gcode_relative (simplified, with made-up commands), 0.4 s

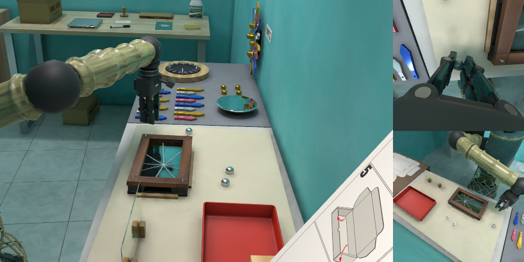R 700 215 82, 0 0 -100, -36 -93 1, 20. Base. Camera 866 -1093 694, 0 89 -45, 100 2 3

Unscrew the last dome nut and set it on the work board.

G91 G1 X1.0 Y13.9 Z-39.6 A0.3 B0.1 C-16.0 S14.4
